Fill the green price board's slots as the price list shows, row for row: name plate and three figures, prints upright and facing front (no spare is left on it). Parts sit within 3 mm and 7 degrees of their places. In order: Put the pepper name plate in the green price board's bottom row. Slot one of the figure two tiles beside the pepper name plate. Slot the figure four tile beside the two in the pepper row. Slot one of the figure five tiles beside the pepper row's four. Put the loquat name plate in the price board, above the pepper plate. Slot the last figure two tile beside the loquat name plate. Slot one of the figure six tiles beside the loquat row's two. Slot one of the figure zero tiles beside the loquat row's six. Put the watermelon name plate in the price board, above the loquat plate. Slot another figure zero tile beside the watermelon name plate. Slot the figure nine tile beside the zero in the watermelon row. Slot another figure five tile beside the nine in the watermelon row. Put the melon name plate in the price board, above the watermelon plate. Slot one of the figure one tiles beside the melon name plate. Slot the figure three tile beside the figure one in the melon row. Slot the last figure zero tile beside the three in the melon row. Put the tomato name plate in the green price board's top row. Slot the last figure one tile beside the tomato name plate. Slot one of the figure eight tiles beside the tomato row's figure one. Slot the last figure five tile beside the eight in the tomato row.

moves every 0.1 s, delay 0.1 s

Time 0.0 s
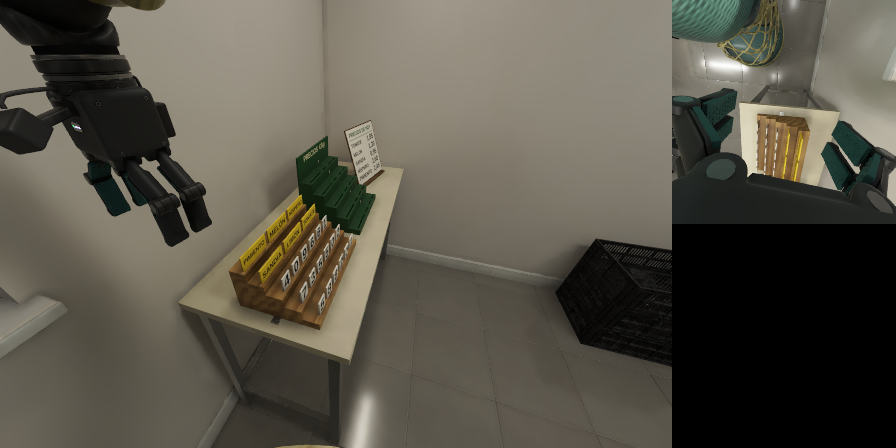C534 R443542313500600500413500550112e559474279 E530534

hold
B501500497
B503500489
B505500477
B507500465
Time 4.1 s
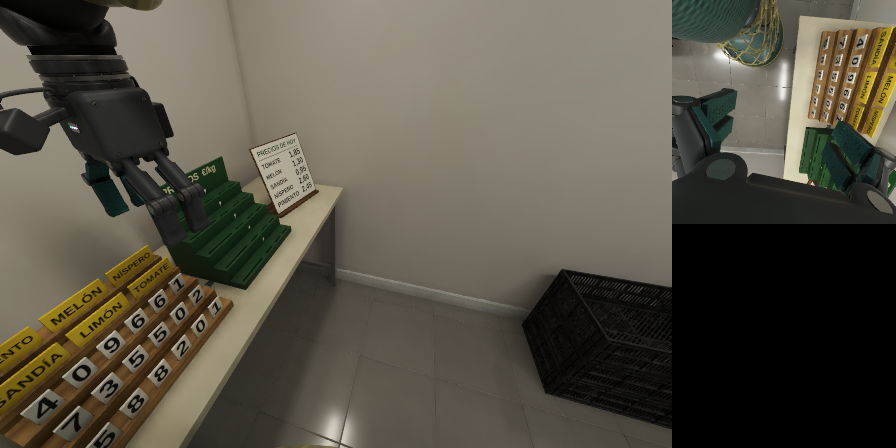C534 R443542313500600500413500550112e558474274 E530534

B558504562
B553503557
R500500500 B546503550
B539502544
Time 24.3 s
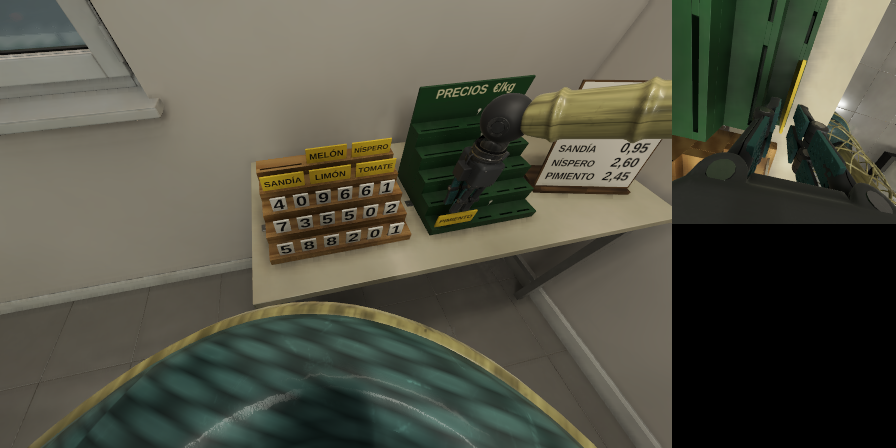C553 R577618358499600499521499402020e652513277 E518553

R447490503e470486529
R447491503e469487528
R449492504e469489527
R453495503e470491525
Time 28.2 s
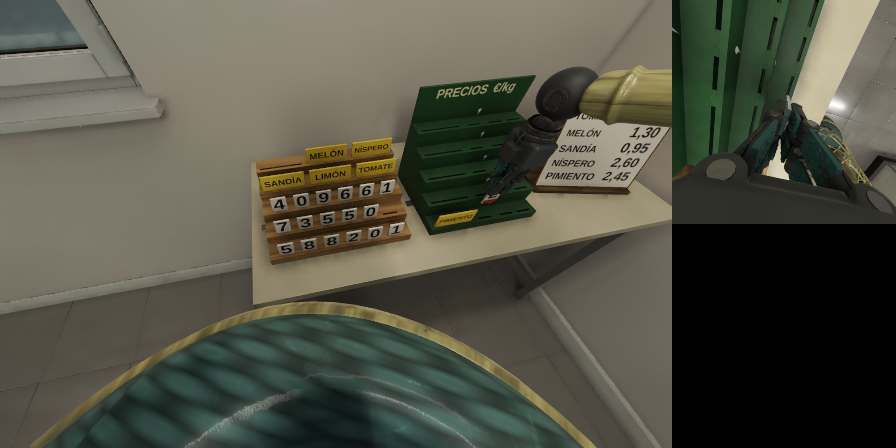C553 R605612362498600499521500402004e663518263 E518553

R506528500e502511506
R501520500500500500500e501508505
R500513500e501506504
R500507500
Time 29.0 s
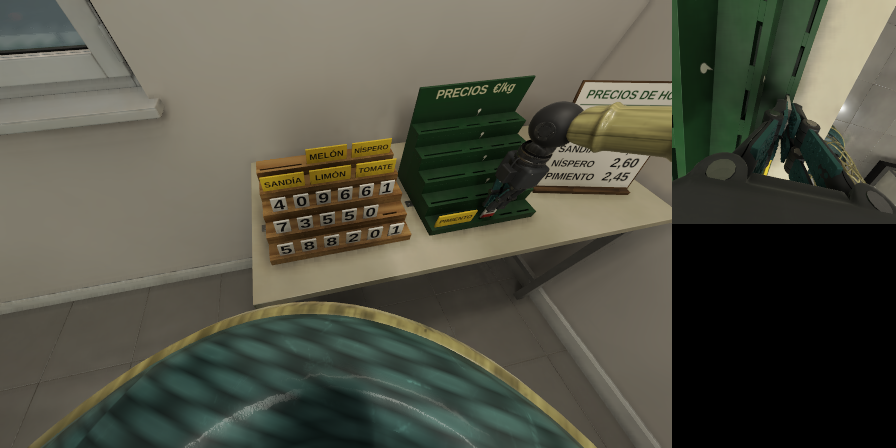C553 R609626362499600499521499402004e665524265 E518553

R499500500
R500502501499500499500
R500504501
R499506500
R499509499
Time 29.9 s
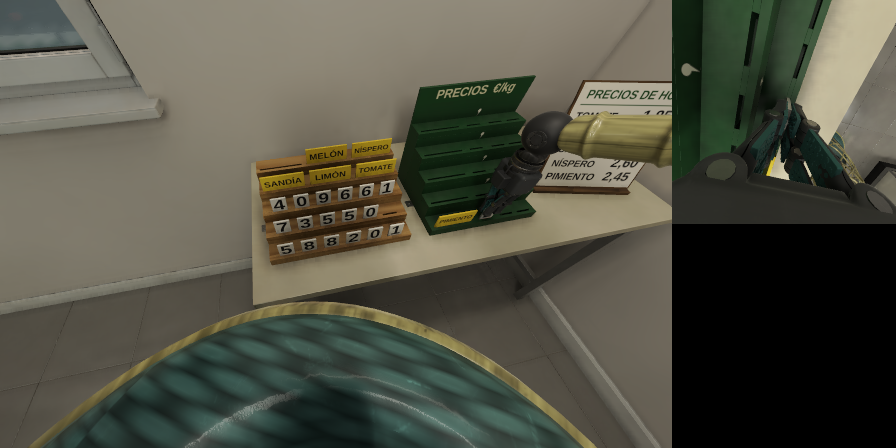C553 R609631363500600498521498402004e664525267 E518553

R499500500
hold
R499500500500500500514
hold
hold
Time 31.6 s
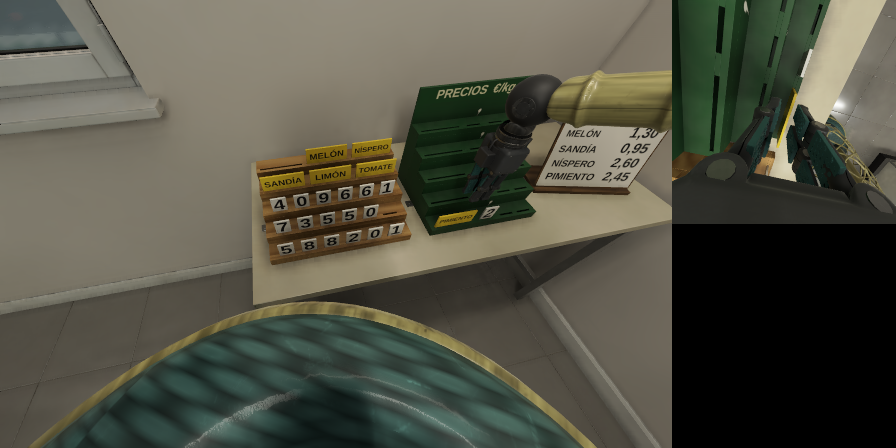C553 R588613362500600498521498402020e656514272 E518553

R444495498e473487528
R444496498e472487528
R443496498e470487528
R443496498e468488528
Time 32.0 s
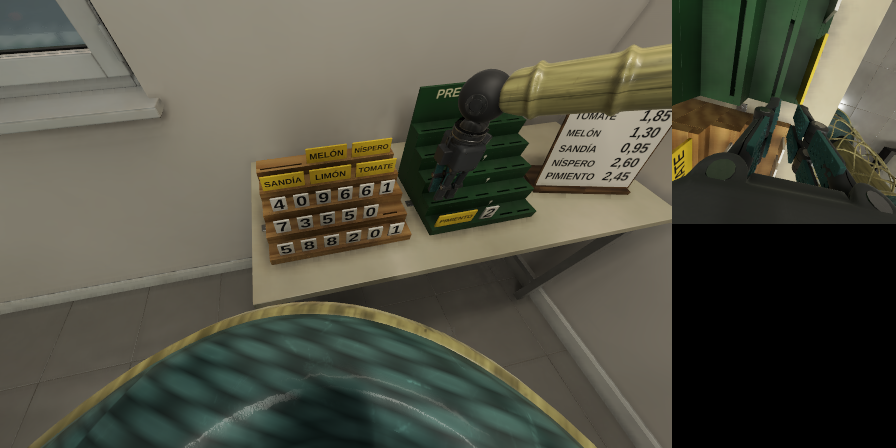C553 R561611361500600498521498402020e641506288 E518553

R444495498e467489527
R444495498501500501500e465490527
R444496498e464490526
R445496498e462491525
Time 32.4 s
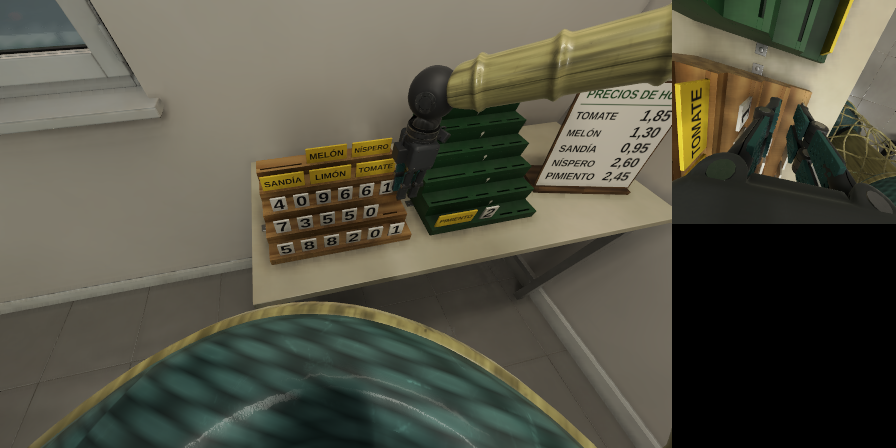C553 R540609360500600499521499402020e629502297 E518553

R444496498e460493524
R444496498e459494523
R444495499e458494522
R444495498e457495521
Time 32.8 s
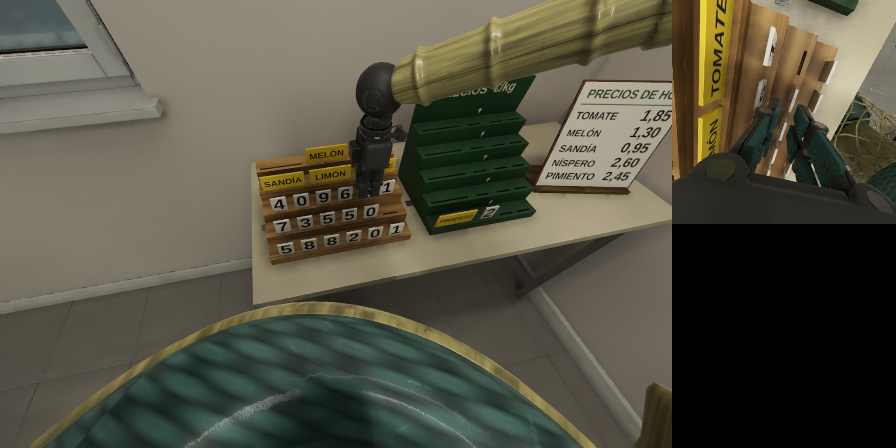C553 R516607359500600499521499402020e612498307 E518553

R445496498e456496519
R445496498e456497517
R445496498e454499516
R444497498e454500515
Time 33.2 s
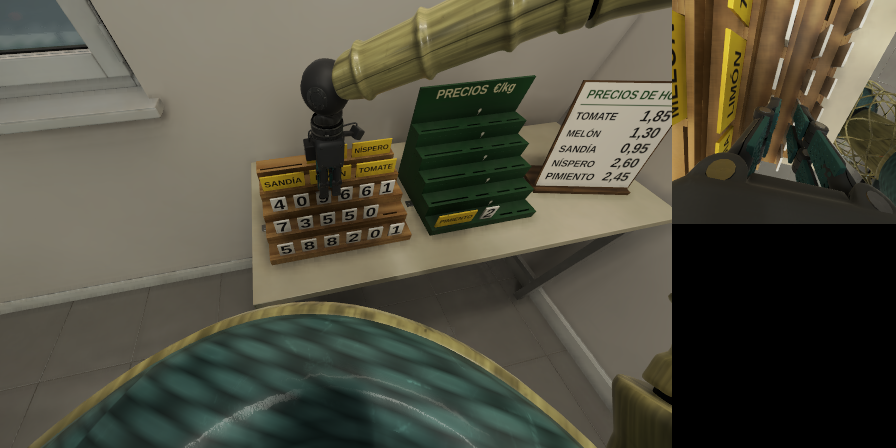C553 R492606358500600499521499402020e592496316 E518553

R445498498e454501513
R451503498e458504512
R459510498e464507511
R472517499e473509510
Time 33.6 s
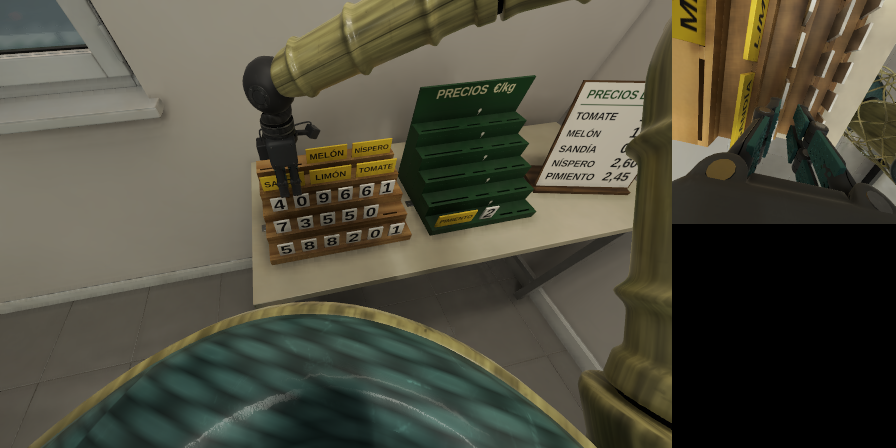C553 R469605357500600499521499402020e572497322 E518553

R487523500e485511509
R497523500e494510507
R501516500e498506504
R501509500501500500500e499503502
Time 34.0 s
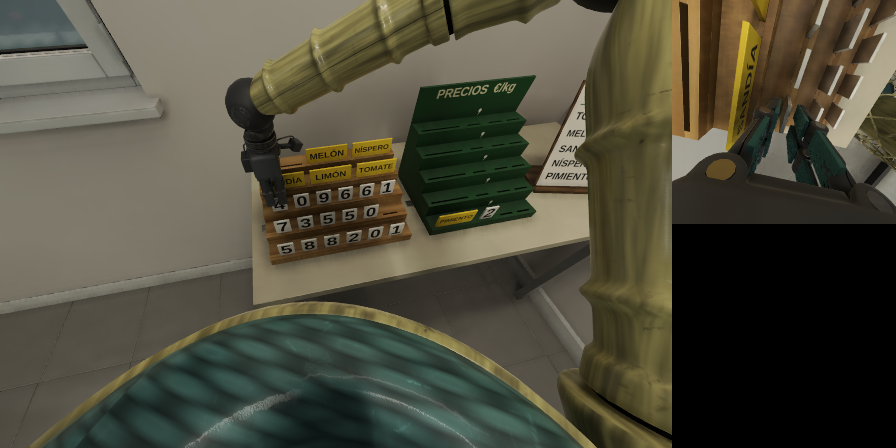C553 R461614357500600499521499402020e564501326 E518553

hold
hold
hold
hold
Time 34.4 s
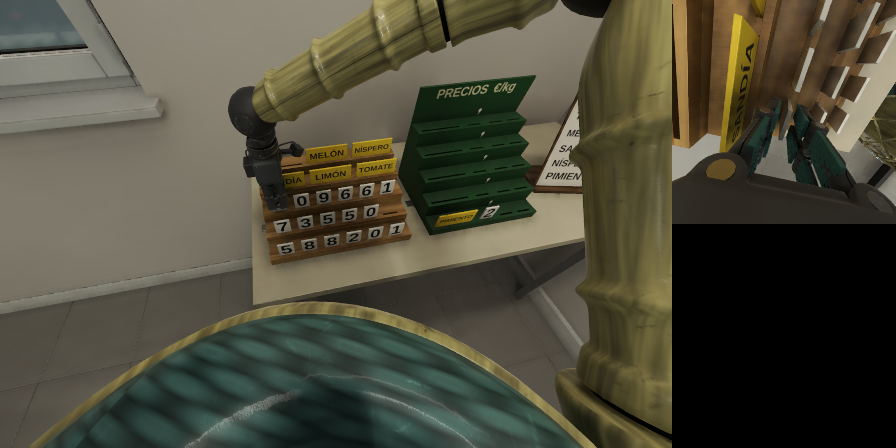C553 R461616357500600500521500402020e563502326 E518553

R500500500500500500480
hold
hold
hold
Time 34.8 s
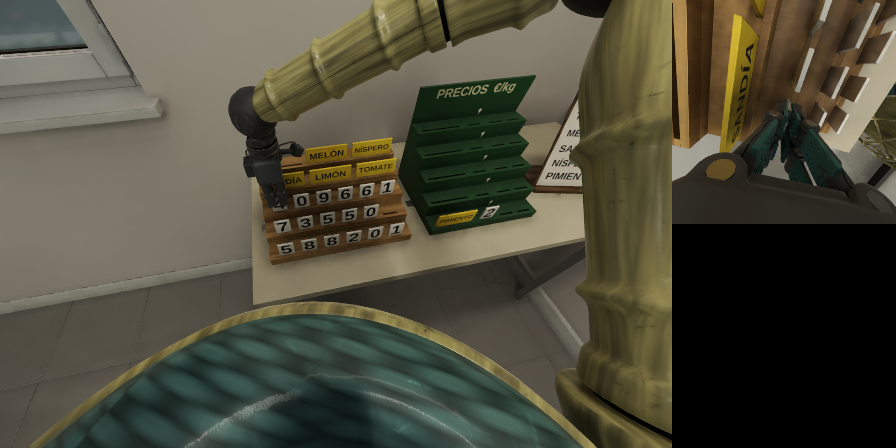C553 R461616357500600499521500402004e563502326 E518553

R500499499
R500495500
R500488500
R500478500
R502468500
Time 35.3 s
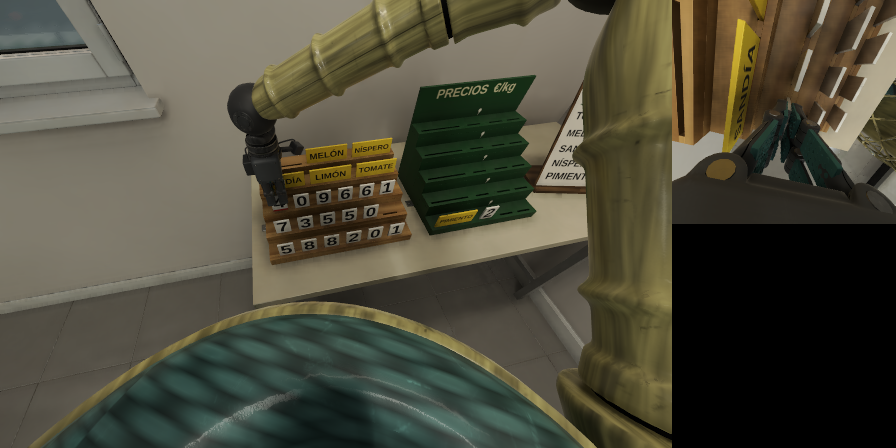C553 R461614357500600500521500402004e564501326 E518553

R509458500e517485488
R517455501e526485486
R532464502e535487484
R545476502e543491484
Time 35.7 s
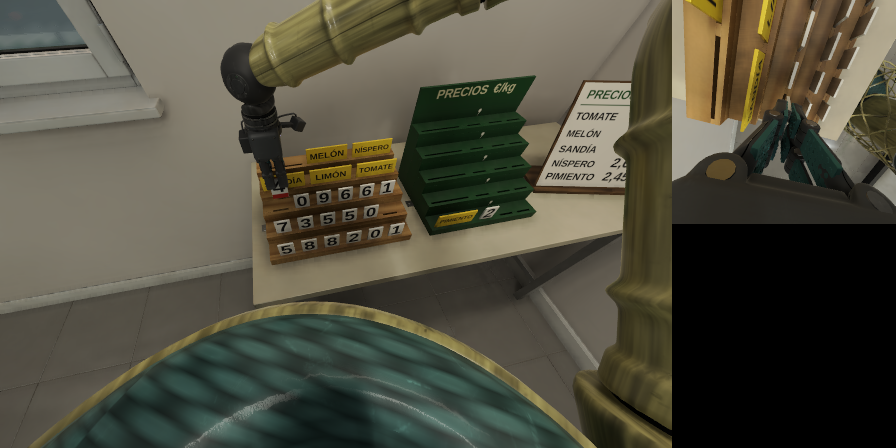C553 R465598357499600500521500402004e571494320 E518553

R553490503e547497485
R556499503e547501485
R556504503e547504485
R556505503e546505483
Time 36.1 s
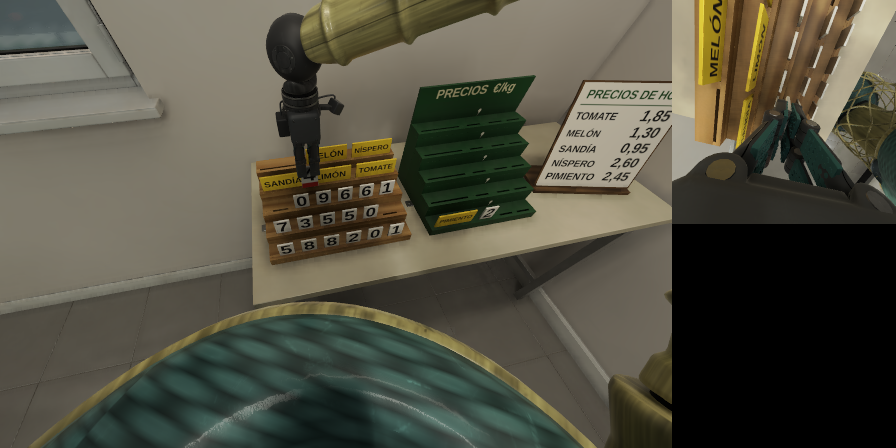C553 R486592359499600500521500402004e590492313 E518553

R557506503e544506482
R557507503e544507481
R556506503e543508480
R555506503e541510479
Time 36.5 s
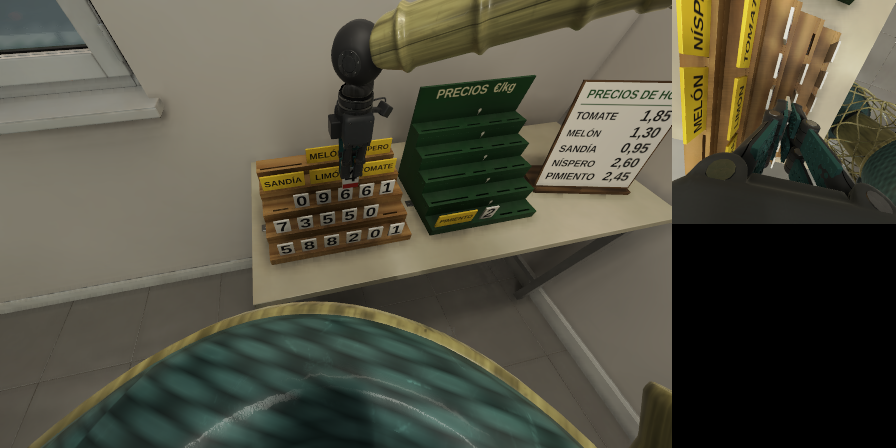C553 R511594360499600500521500402004e611495305 E518553

R556507503e540511477
R556507503e538511477
R556506503e537512476
R556506503499500499500e535513475
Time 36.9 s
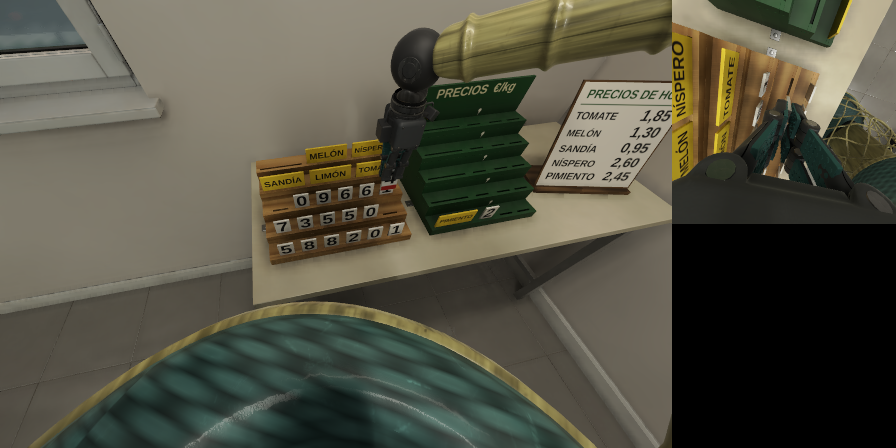C553 R535597361499600500521500402004e628500295 E518553

R555506503e534514474
R556506503e531513474
R555506503e530513473
R555506503e528514474
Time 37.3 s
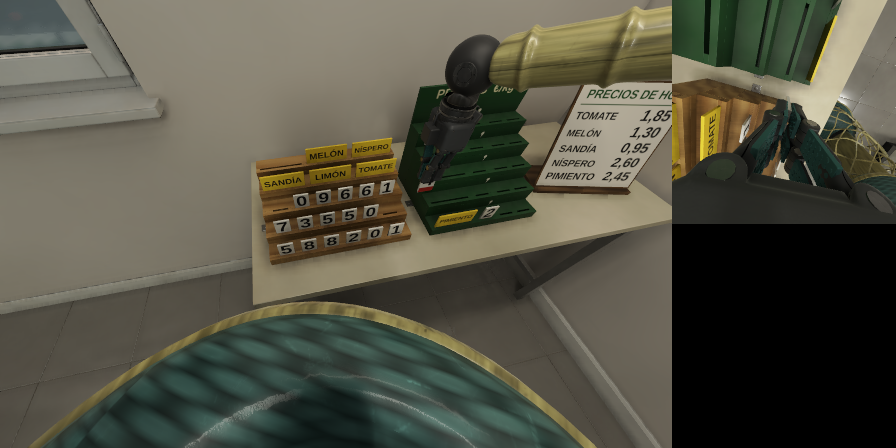C553 R559600363499600499521499402004e644506284 E518553

R556506503e526515474
R556506504e524515474
R556506504e522515475
R556506503e520514476
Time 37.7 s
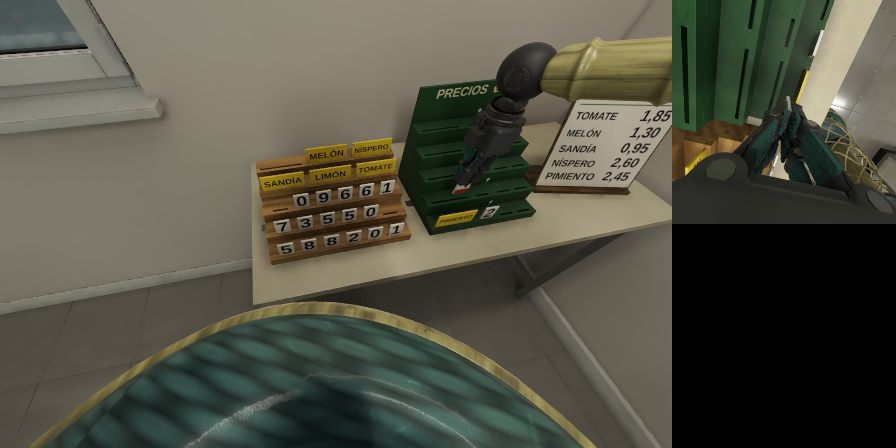C553 R584602364499600499521499402004e655513273 E518553

R556507503e519515477
R555509503e517516480
R553513504e515517483
R549519504e512516487
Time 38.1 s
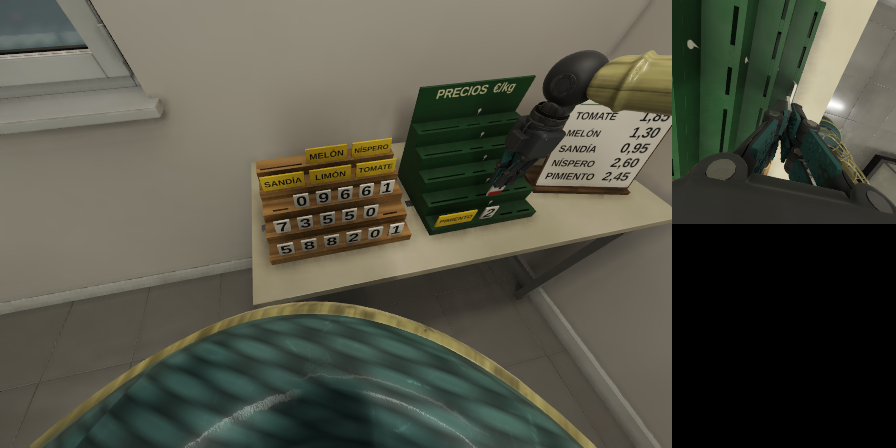C553 R608606365499600499521499402004e664520263 E518553

R538528502e510517492
R525533501e507517499
R513532502
R505527501
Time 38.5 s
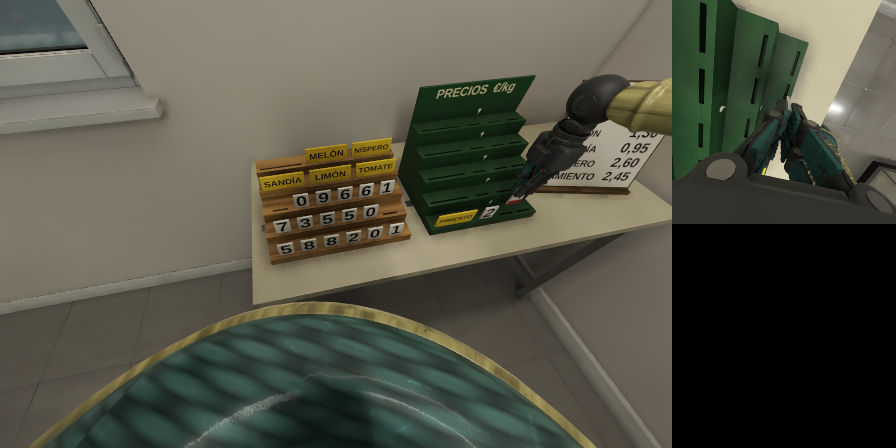C553 R625617366499600499521499402004e668527259 E518553

R500517500
R499510500
R499505500
hold
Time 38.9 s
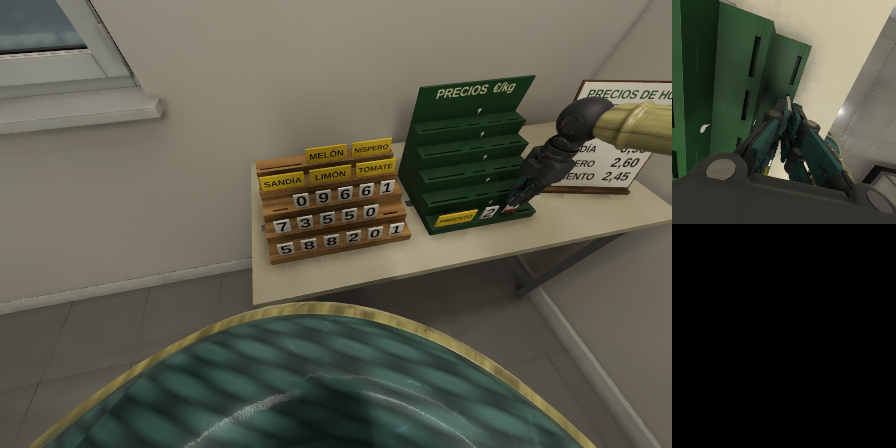C553 R626626366500600499521499402004e669530261 E518553

hold
hold
hold
R500500500500501501500
R500503500
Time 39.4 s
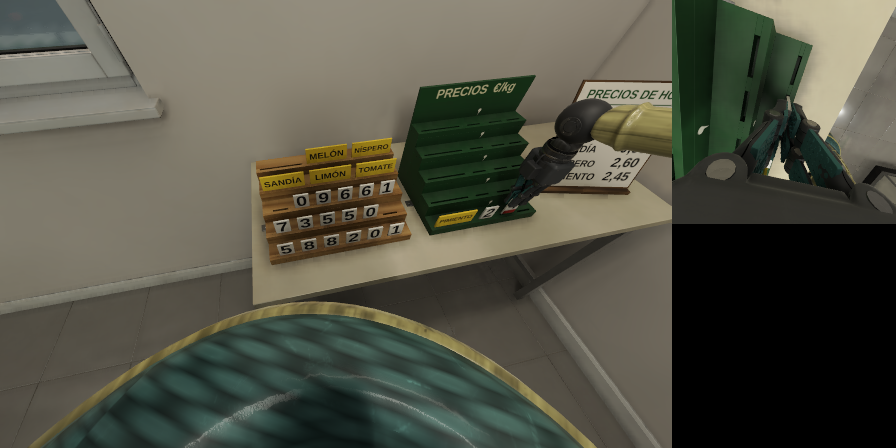C553 R626626366500600499521499402004e669530261 E518553

R500507500
R499511500
R499512500e502507501
R499507499
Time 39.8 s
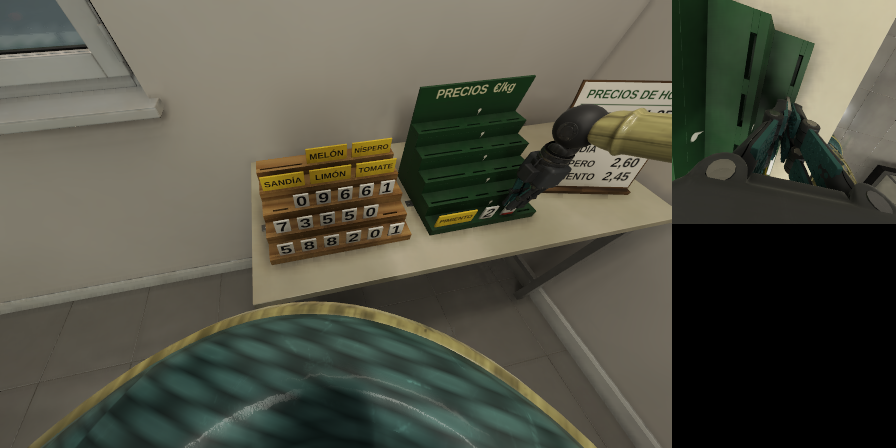C553 R626630366499600499520499402004e669531261 E518553

hold
R500499500
hold
R500500500500500500514
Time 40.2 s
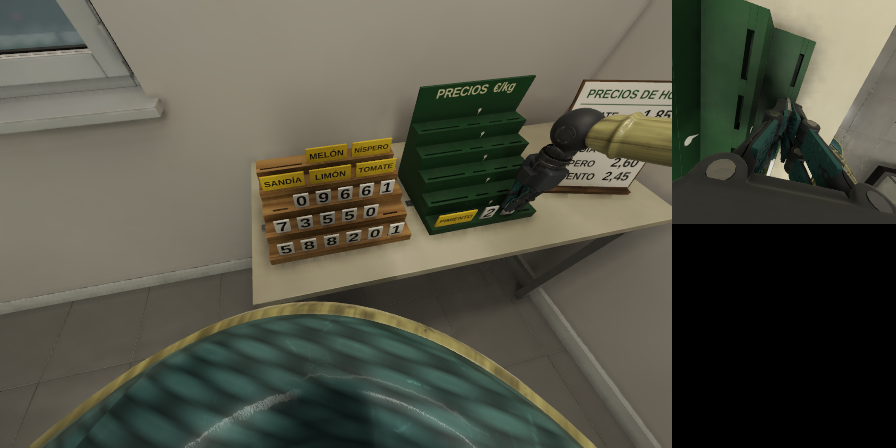C553 R626631366499600499520499402004e669533261 E518553

hold
hold
hold
R499499500
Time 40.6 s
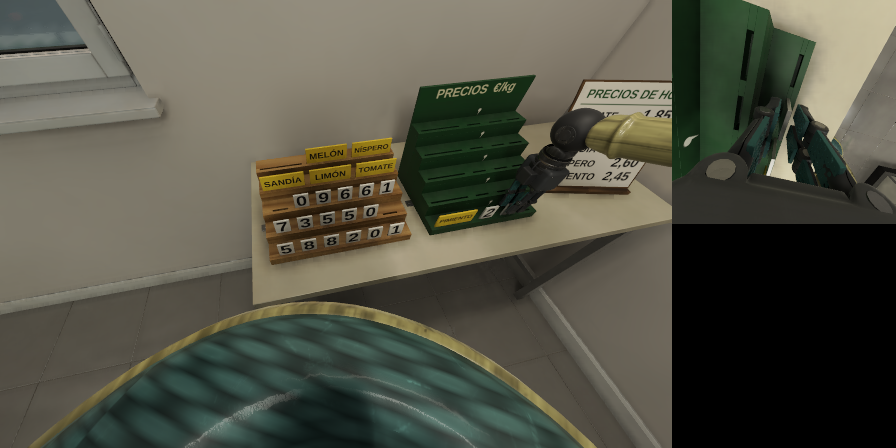C553 R627631366499600499520499402020e669533261 E518553

R499495500
R499489500
R498480500
R495474499
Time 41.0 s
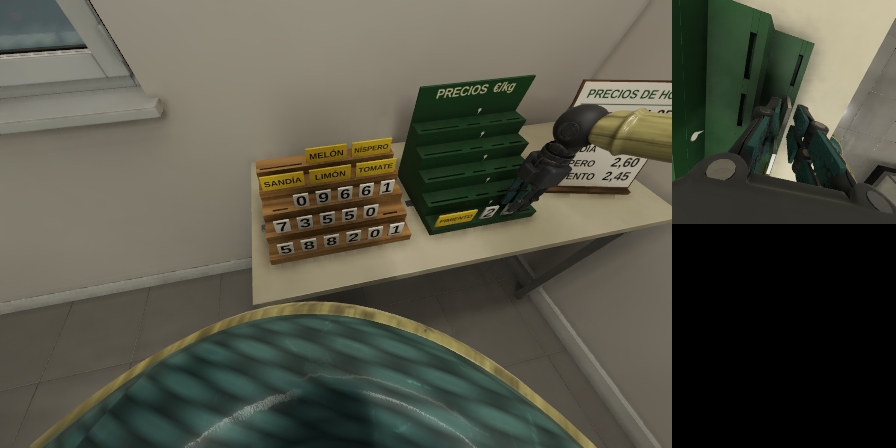C553 R626628366499600499520499402020e669532261 E518553

R482475498e496489500
R467480497e494489506
R455487496e490487512
R448491495e487486517
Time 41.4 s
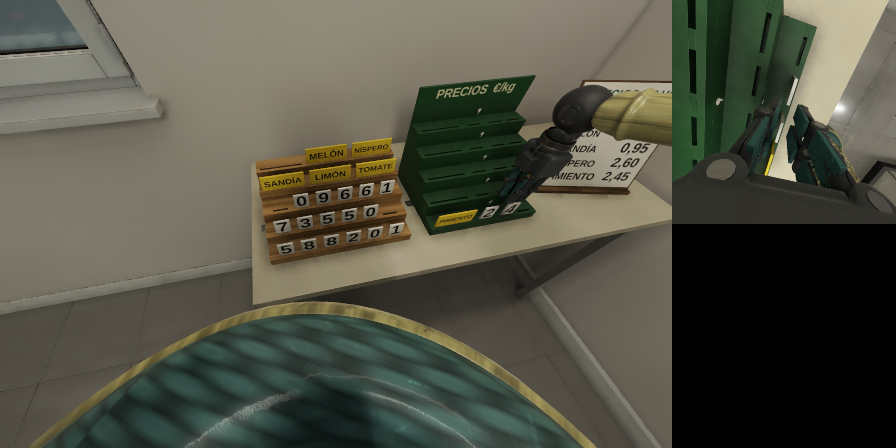C553 R617619365499600499520500402020e668527261 E518553

R446495495500500500500e486487520
R446496495e485487522
R447497495e483488523
R447496494e481488524
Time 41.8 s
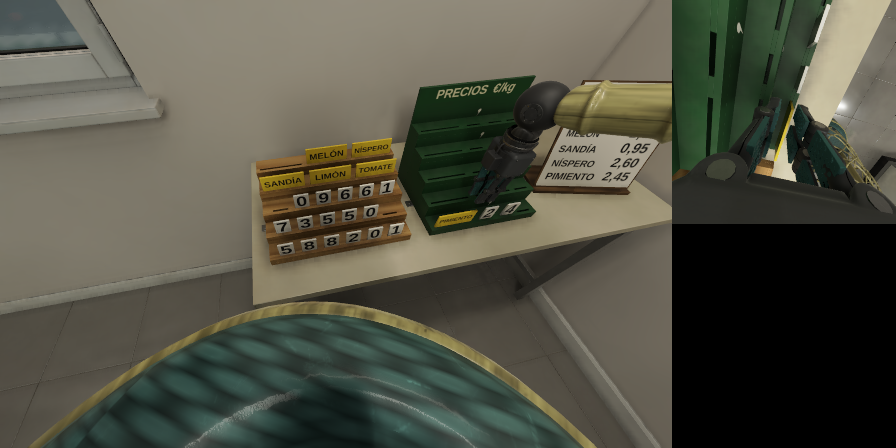C553 R594616363499600499520500402020e662521269 E518553

R446496494e480488525
R446496495e477487526
R446497495e475488527
R447496494e474488527
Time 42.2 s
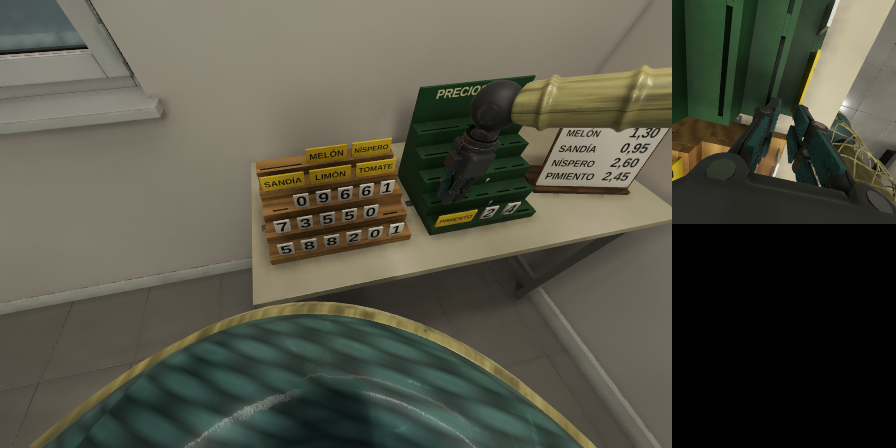C553 R571615361500600499520499402020e652515280 E518553

R447496494e472488527
R446497495e470489528
R446497495500499500500e468490528
R447497494e467490527
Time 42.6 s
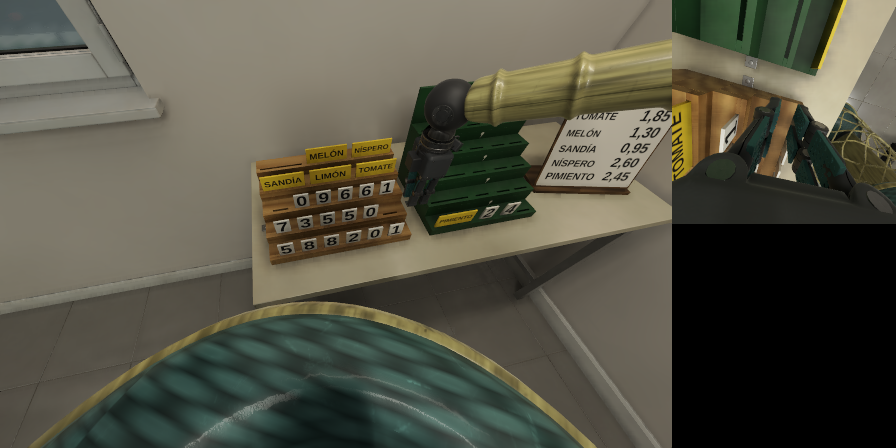C553 R548614358500600499520499402020e640510292 E518553

R447497494e465490526
R447497495e463491525
R447498495e463493524
R450501494e463495523
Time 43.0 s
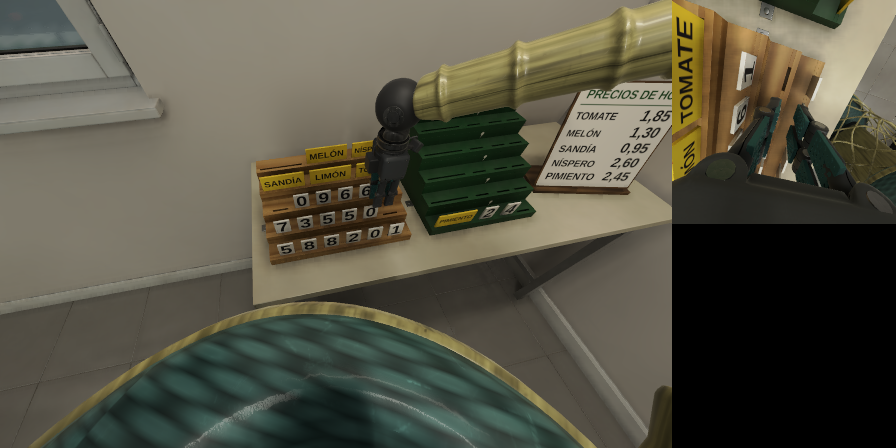C553 R525612356500600499521499402020e624505304 E518553

R458508496e468499521
R468515497e474504519
R483521499e484508515
R495523500e493510511
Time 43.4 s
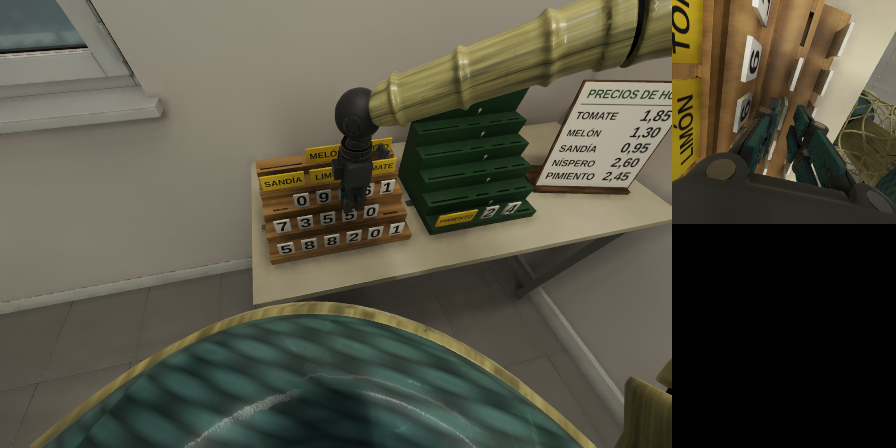C553 R508617354500600499521499402020e609504313 E518553

R500519500
R500512499
R500505500
R500501500
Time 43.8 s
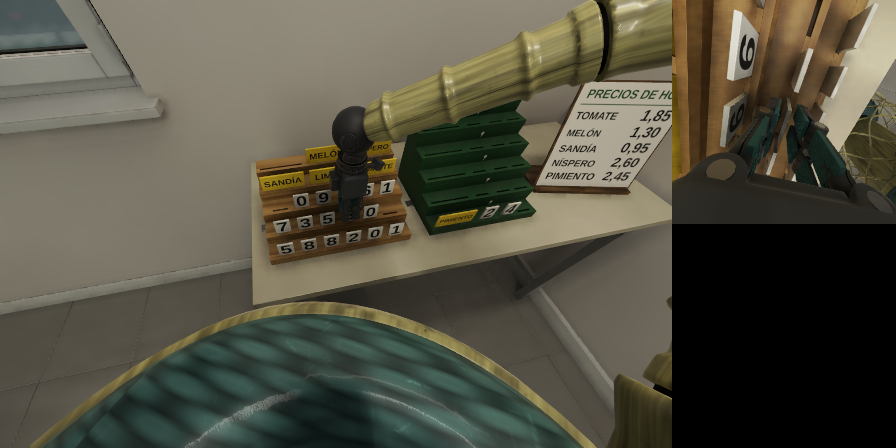C553 R508624354500600499521499402020e607507317 E518553

hold
hold
R500500500500500500480
hold
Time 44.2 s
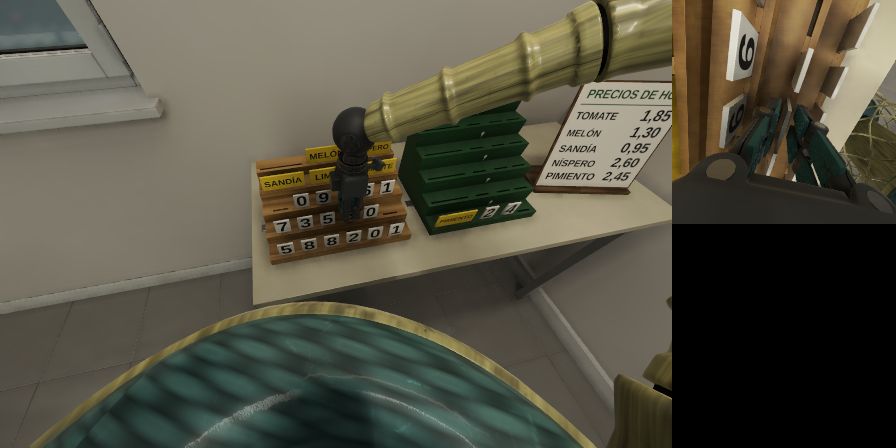C553 R508624354500600499521499402015e607507317 E518553

hold
hold
R499497500
R500493500
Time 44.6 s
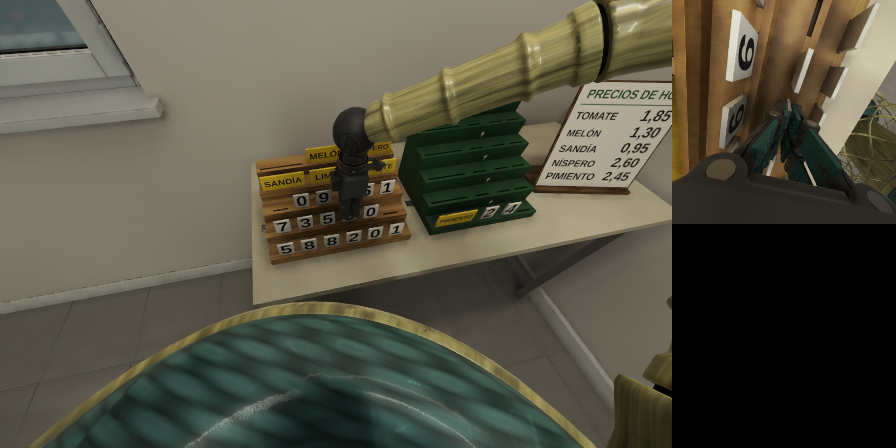C553 R508624354500600499521499402004e607508317 E518553

R500484500
R500474500e506490490
R503465500e510488486
R510457501e515485480
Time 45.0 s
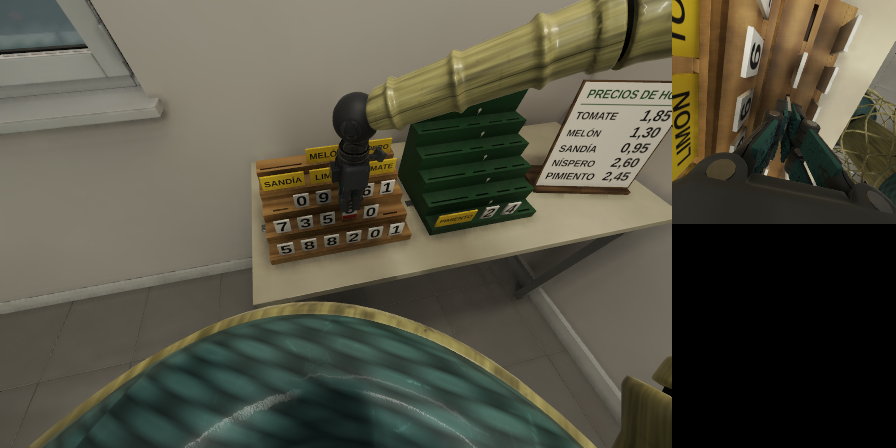C553 R508615354499600499521500402004e608504314 E518553

R520457502e522486476
R533466503e530492474
R544480505e536499473
R552492506e538506474
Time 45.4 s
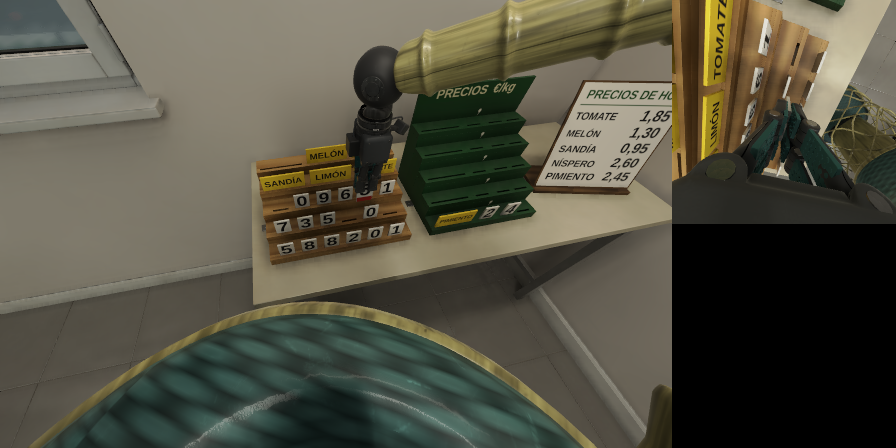C553 R519599355499600500521500402004e618499304 E518553

R554499506e538510475
R554502506e536511475
R554504507e534513475
R553505507e531513475
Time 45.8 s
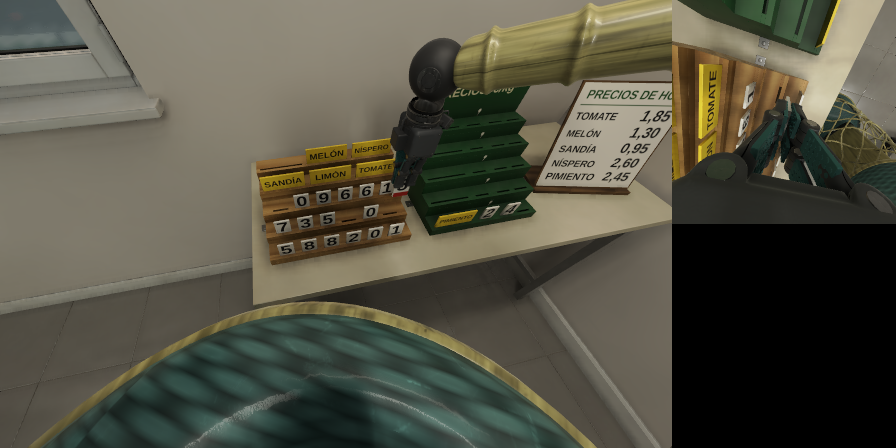C553 R542599358499600499521500402004e634503293 E518553

R554505507e530513475
R553504506e528514475
R554505506e526514475
R554505506e524514475
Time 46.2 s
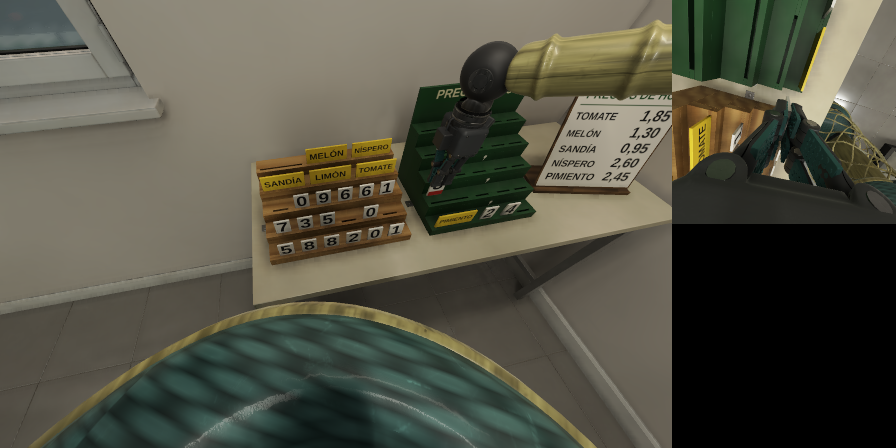C553 R565601361499600499521499402004e648509282 E518553

R554504507e522514476
R553504506e521514476
R553505506e519514478
R554505506e517514480
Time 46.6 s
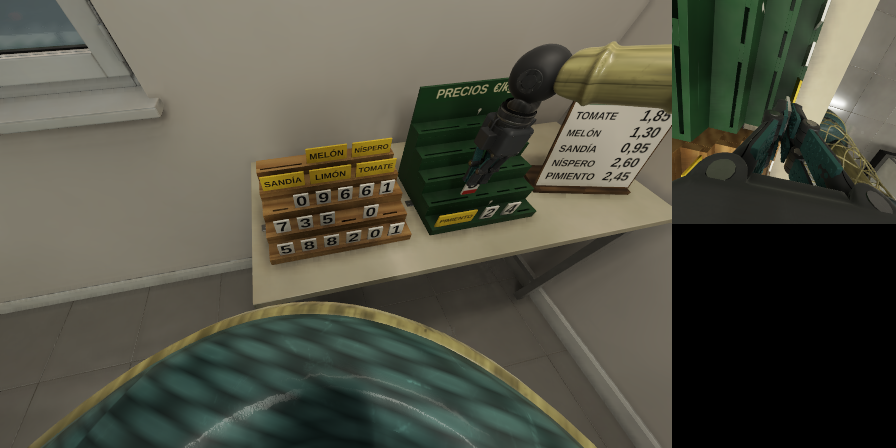C553 R589603363499600499521499402004e658516271 E518553

R554504507e515514481
R553504506e513513482
R553505506e512513484
R553506507e511512486
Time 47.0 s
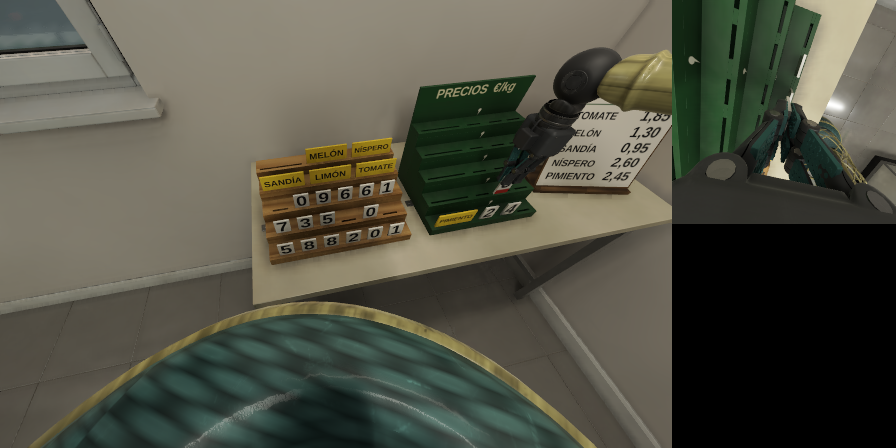C553 R612605366499600499521499402004e665522262 E518553

R552510507e509513489
R549516506e508514492
R540524505e507515496
R528531504e505515501
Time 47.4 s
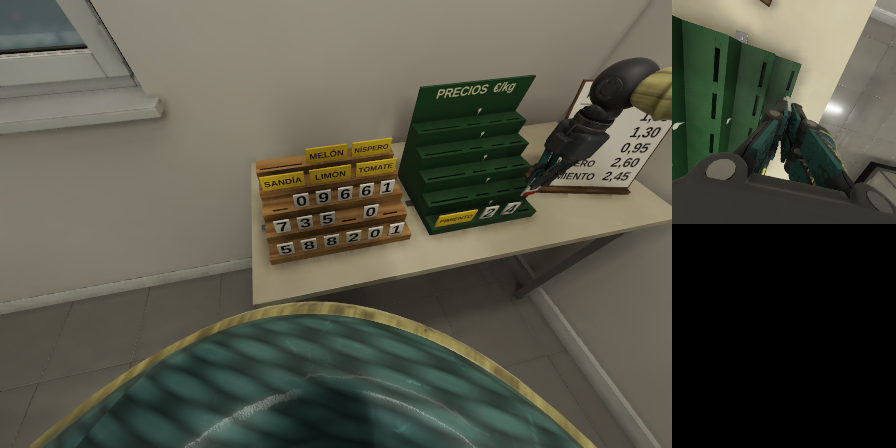C553 R634610368499600499521499402004e669528256 E518553

R515532502e504514502
R506528501500500499500e502511504
R501520500e501507504
R499514500
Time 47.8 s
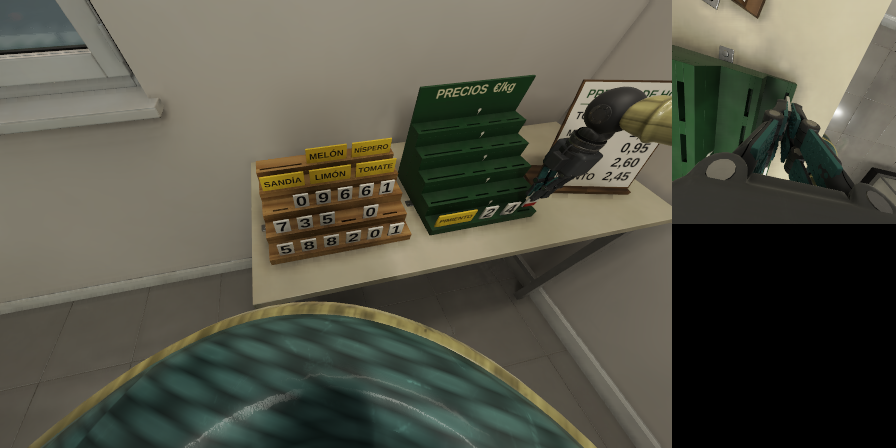C553 R641623369500600499521499402004e671534257 E518553

R499507500
hold
hold
hold
R499500500
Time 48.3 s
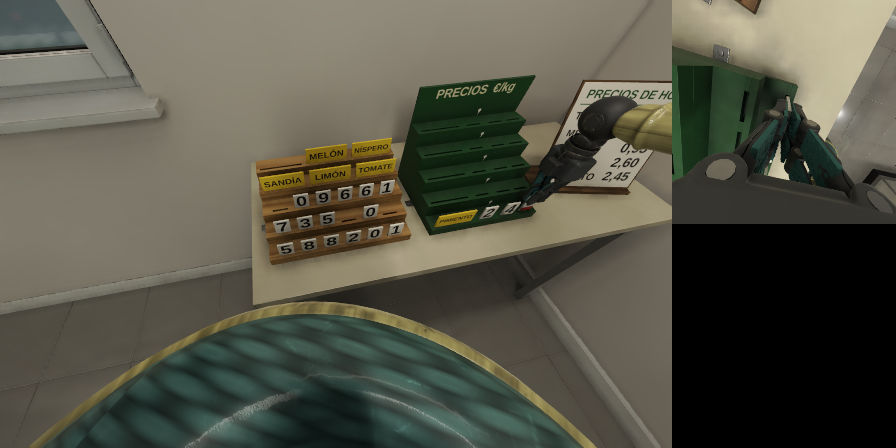C553 R641626369500600499521499402004e671535258 E518553

R500501501
R500504501
R499507500
R499511499
R499512499
